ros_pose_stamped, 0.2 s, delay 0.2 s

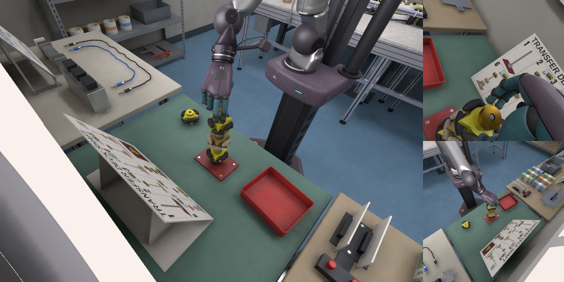R 521 61 245, -1 0 -100, 75 66 0, 45, tips 15 17 124, 24 77 125, 6 76 125, -10 41 66, -22 39 60. Camera 853 410 655, -44 -51 -74, -79 61 4
pose: {position: {x: 0.5209, y: 0.0607, z: 0.2449}, orientation: {x: -0.414, y: -0.910, z: 0.000, w: 0.003}}
gripper: {position: 0.0447}
thumb: {thumb_x: 0.0146, thumb_y: 0.0168, thumb_z: 0.1241}
index: {index_x: 0.0241, index_y: 0.0767, index_z: 0.1255}
middle: {middle_x: 0.0062, middle_y: 0.0762, middle_z: 0.1249}
ring: {ring_x: -0.0100, ring_y: 0.0406, ring_z: 0.0657}
little: {little_x: -0.0218, little_y: 0.0391, little_z: 0.0595}

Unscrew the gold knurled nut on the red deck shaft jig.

pose: {position: {x: 0.5214, y: 0.0598, z: 0.2452}, orientation: {x: -0.660, y: -0.751, z: -0.001, w: 0.002}}
thumb: {thumb_x: 0.0147, thumb_y: 0.0163, thumb_z: 0.1240}
middle: {middle_x: 0.0062, middle_y: 0.0760, middle_z: 0.1249}
ring: {ring_x: -0.0099, ring_y: 0.0404, ring_z: 0.0651}
little: {little_x: -0.0216, little_y: 0.0391, little_z: 0.0596}
